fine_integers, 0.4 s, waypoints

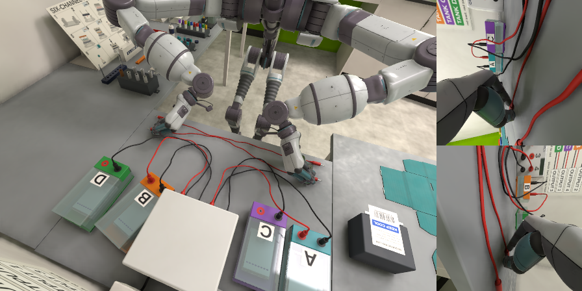R 713 -297 17, 19 -80 -57, 98 19 6, 5, tips 21 40 153, 24 76 155, 9 54 93. L 717 315 16, -3 82 -57, -100 -7 -6, 2, tips 21 -42 153, 24 -74 155, 8 -55 85. Base. Camera 1173 101 632, -60 -17 -78, -33 94 4
71276,-29675,1685,14730,17262,-6962,512,2130,3957,15297,2352,7621,15521,882,5397,9267,71652,31472,1616,-17207,15534,8343,212,2100,-4198,15258,2384,-7420,15466,847,-5480,8498,0,0,0

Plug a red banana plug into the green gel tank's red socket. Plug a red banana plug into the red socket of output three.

71285,-29664,1659,14740,17260,-6951,555,2302,3913,15312,2343,7654,15451,882,5396,9276,71650,31478,1727,-17210,15538,8348,598,2108,-3898,15354,2380,-7655,15468,850,-5412,9079,-11,-1,0
